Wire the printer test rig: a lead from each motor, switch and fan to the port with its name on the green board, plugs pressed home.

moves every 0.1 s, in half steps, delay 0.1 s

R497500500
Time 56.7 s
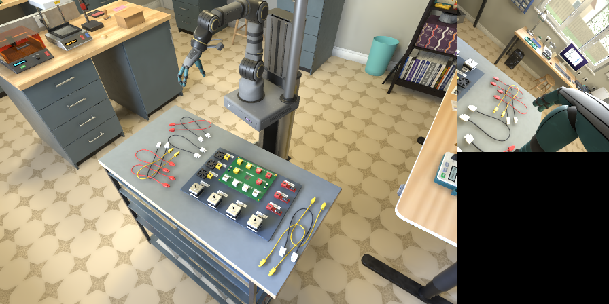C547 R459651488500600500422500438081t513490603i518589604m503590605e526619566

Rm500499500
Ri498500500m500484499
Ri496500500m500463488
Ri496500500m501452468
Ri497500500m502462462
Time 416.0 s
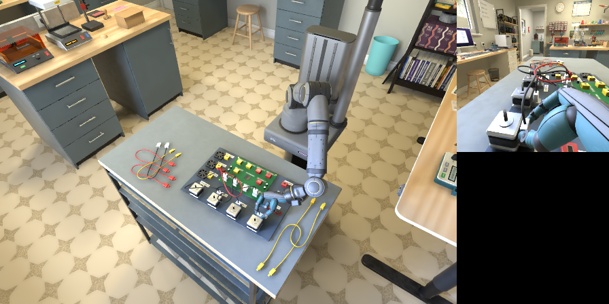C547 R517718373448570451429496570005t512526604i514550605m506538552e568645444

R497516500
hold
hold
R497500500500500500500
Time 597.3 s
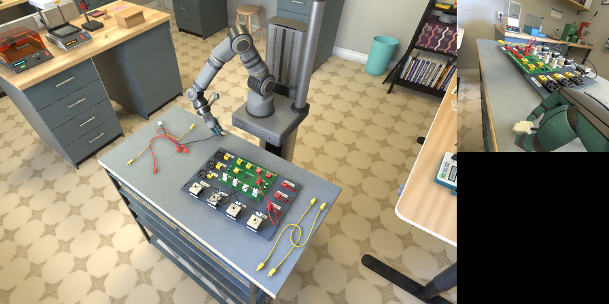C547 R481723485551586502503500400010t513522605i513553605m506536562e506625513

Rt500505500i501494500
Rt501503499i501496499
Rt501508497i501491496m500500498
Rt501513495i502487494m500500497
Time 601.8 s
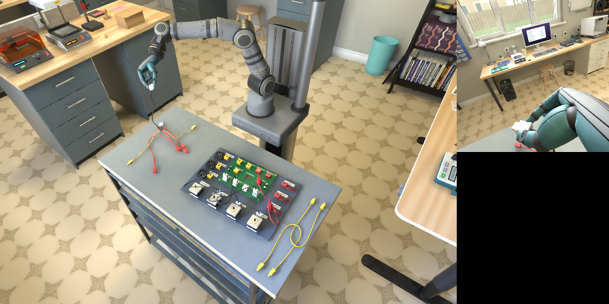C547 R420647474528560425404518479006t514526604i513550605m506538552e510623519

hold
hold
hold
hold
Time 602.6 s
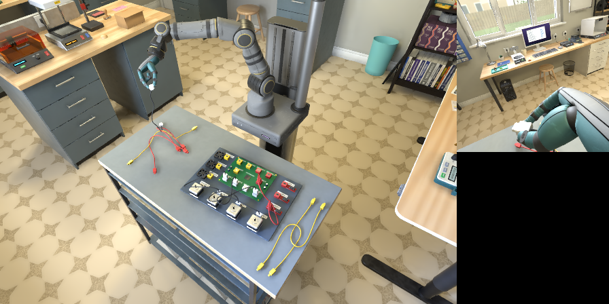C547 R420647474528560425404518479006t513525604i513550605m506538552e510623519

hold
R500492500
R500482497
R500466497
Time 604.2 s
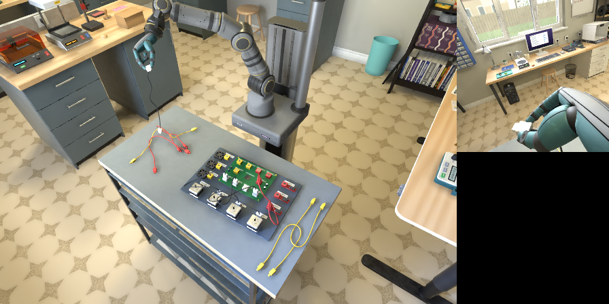C547 R425622465528560425404518479006t513525604i513550605m506538552e508624516

hold
hold
hold
R497500500
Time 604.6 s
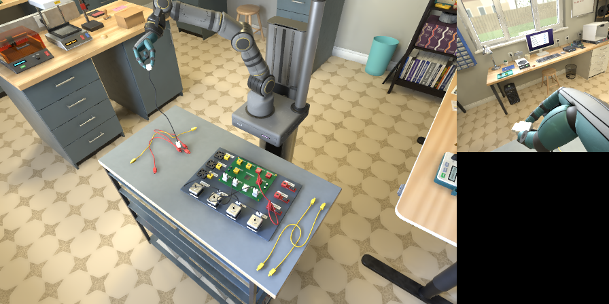C547 R426621464528560425404518479006t513525604i513550605m506538552e508624515

hold
hold
hold
hold
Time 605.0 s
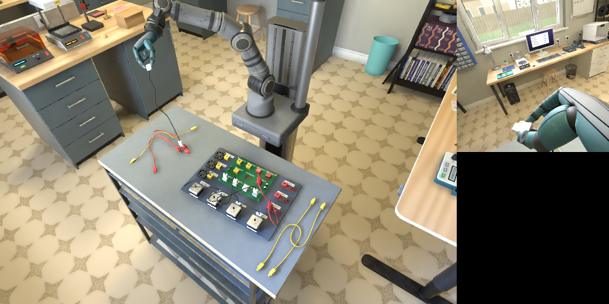C547 R426621464528560425404518479006t513525604i513550605m506538552e508624515

hold
Rt503519493
hold
hold
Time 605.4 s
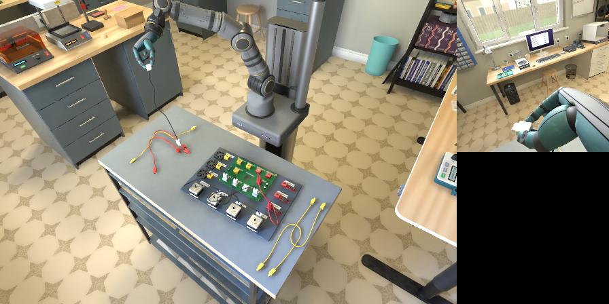C547 R426621464528560425404518479006t513525604i513550605m506538552e508624515

hold
hold
hold
hold
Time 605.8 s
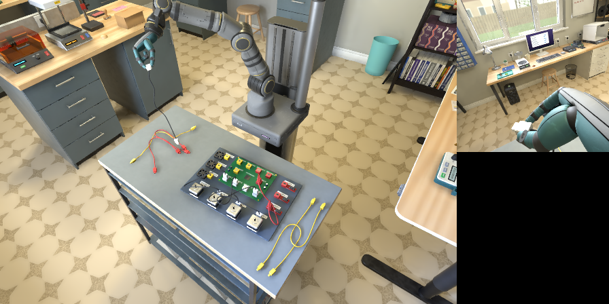C547 R426621464528560425404518479006t514525604i513550605m506538552e508624515

hold
hold
hold
hold
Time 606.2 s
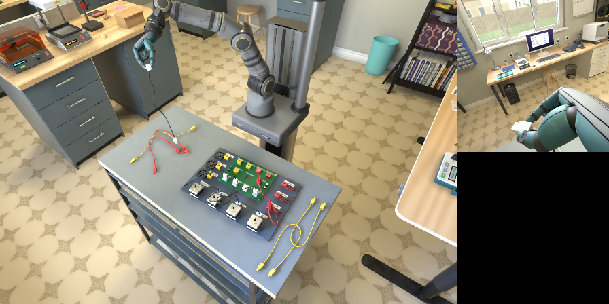C547 R426621464528560425404518479006t514525604i513550605m506538552e508624515

hold
hold
hold
hold
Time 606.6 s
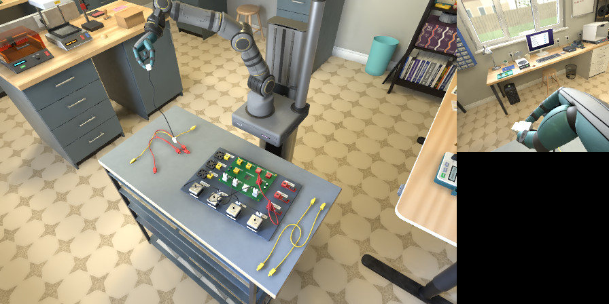C547 R426621464528560425404518479006t514525604i513550605m506538552e508624515

hold
hold
hold
hold
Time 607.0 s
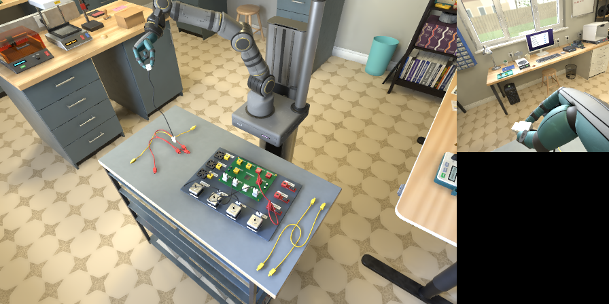C547 R426621464528560425404518479006t514525604i513550605m506538552e508624515

hold
hold
hold
hold
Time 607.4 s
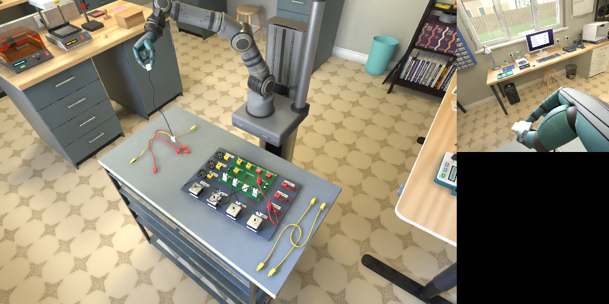C547 R426621464528560425404518479006t514525604i513550605m506538552e508624515

hold
hold
hold
hold
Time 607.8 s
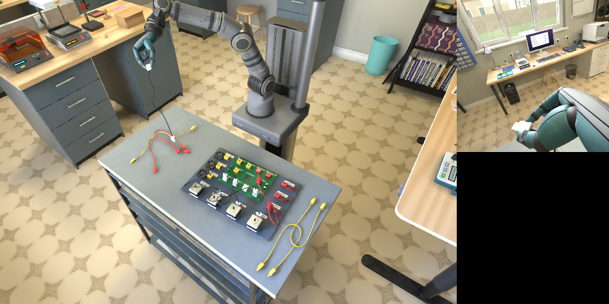C547 R426621464528560425404518479006t514525604i513550605m506538552e508624515

hold
hold
hold
hold
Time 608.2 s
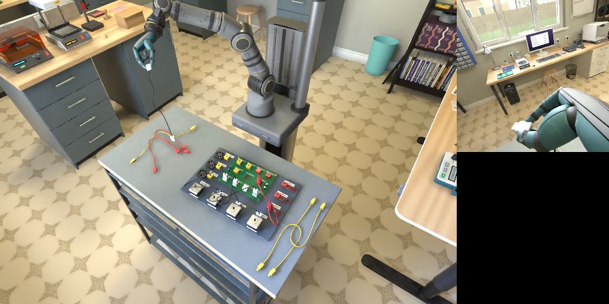C547 R426621464528560425404518479006t514525604i513550605m506538552e508624515

hold
hold
hold
hold
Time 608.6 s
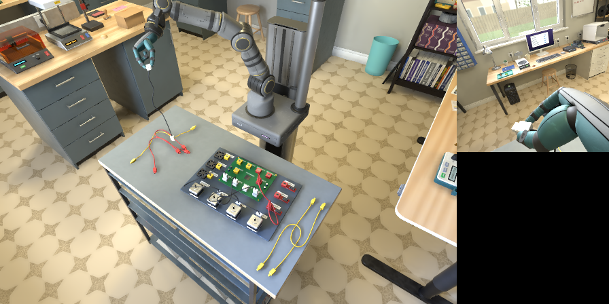C547 R426621464528560425404518479006t514525604i513550605m506538552e508624515

hold
hold
R529498504502494499500
R562496509502486499500
R587494512502480499500
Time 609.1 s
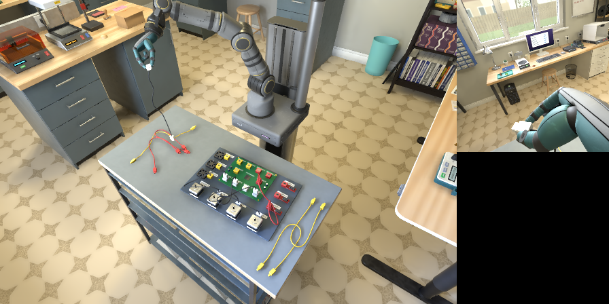C547 R428621464529560426404518477006t514525604i513550605m506538552e511623517

R591496511500478500500
R590498507502480499500
R589498502502480499500
R591496498502478499500
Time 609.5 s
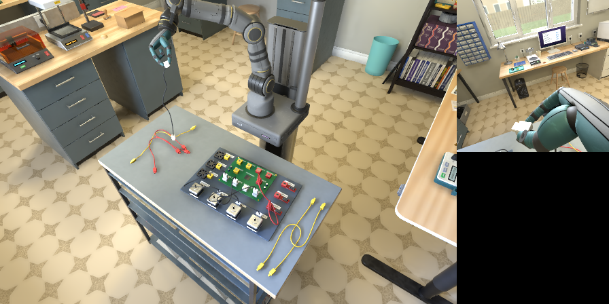C547 R443620466537560429407518467006t514525604i513550605m506538552e520620524

R589496495502478499500
R591498491502478499500
R588498488502480499500
R590500484502478499500
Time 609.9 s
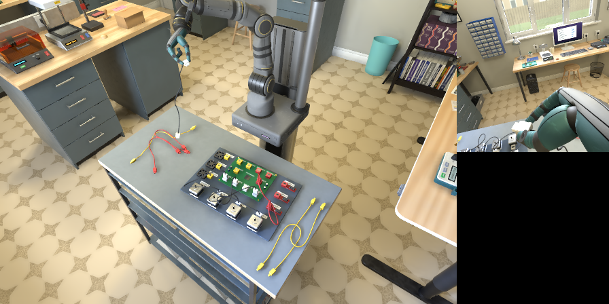C547 R459620466546561435412519456006t514525604i513550605m506538552e528619533

R587500481502478499500
R588500478502478499500
R585500475502480499500
R585500472502480499500
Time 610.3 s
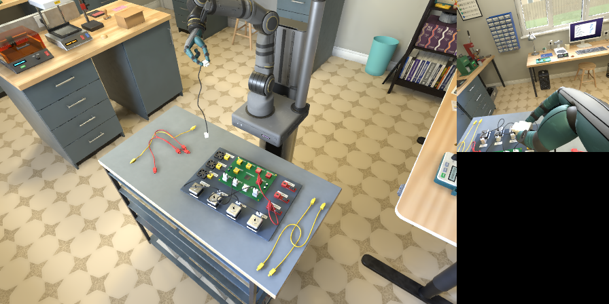C547 R476620463554561442419520445006t514525604i513550605m506538552e534620540

R586500469500478497500
R584500468500478497500
R583500466500478497500
R583502463502480499500
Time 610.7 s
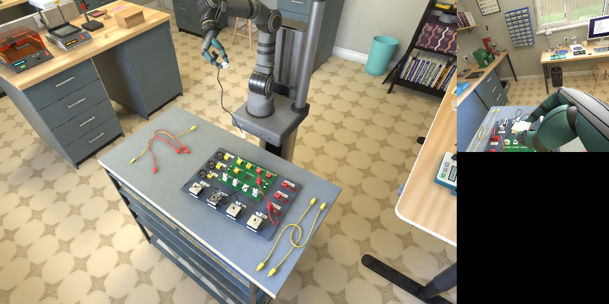C547 R492620458562560450427521435006t514525604i513550605m506538552e537621544

R582502462502480499500
R581502460502478499500t501520493
R581502457502478499500
R580502456500478500500
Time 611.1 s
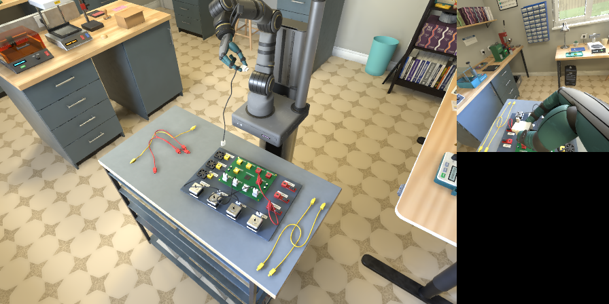C547 R507620452568561458436522427006t514525604i513550605m506538552e538622545

R579502454499480498500
R579502454499480498500
R577504453500480497500
R578504450502480499500
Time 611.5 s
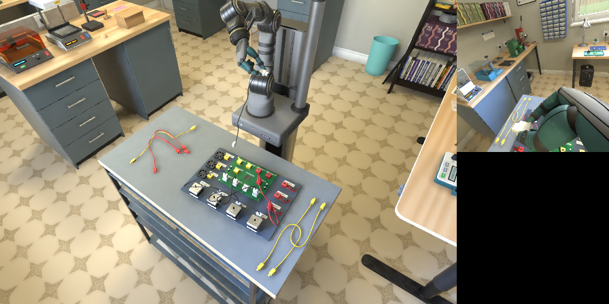C547 R524621443573560469447522418006t513525604i513550605m506538552e537621542

R578502450502480499500
R576502448502480499500
R575504449499478498500
R572504446499478498500
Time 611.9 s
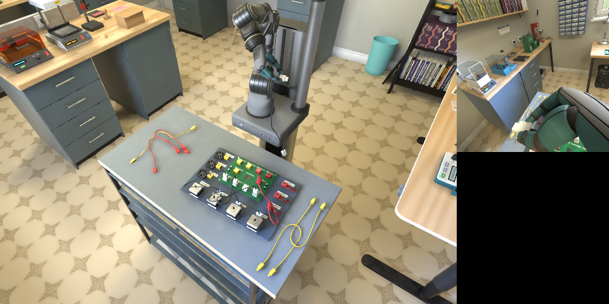C547 R538621434577561479458523412006t513525604i513550605m506538552e534620536

R574504445500480497500
R574502445500480497500
R571504448500482497500
R546502465499486498500
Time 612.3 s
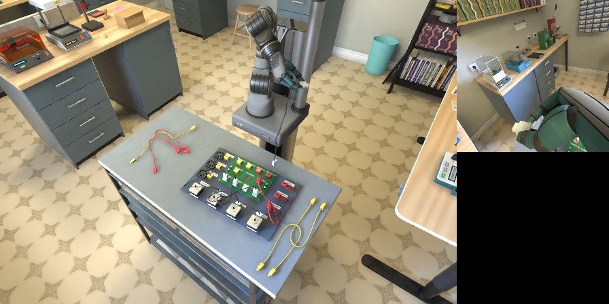C547 R550622426579560488468524408006t513525604i513550605m506538552e532619529

R522500482
hold
hold
hold
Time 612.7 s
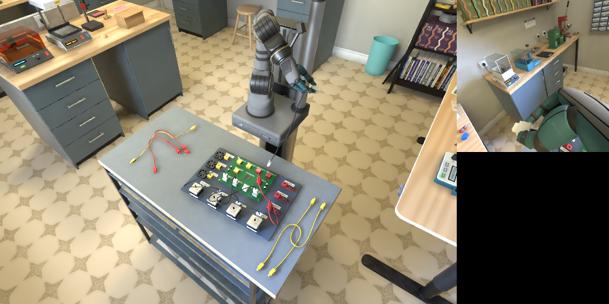C547 R557622422580559493474524406006t513525604i513550605m506538552e531619523

hold
hold
R494500499
hold
